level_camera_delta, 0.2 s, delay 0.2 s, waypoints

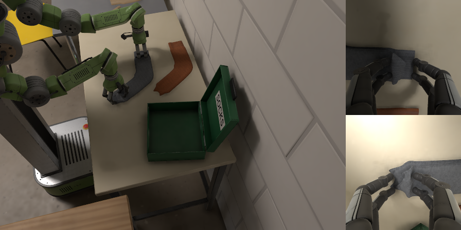R -279 1099 848, 0 100 0, 71 0 71, 40, tips 18 -28 146, 18 29 146, -18 28 146, -18 -27 146. L -181 1100 1153, 0 100 0, -19 0 98, 45, tips 19 27 147, 18 -33 146, -18 -33 146, -18 27 147. Base. Camera 1119, -1 83 56, 100 1 0

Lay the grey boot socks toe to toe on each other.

R498500496500500500498t500500500i500499500m500500500r500500500 L499499503500500500474t500489497i500520496m500519496r500485495 B500500500
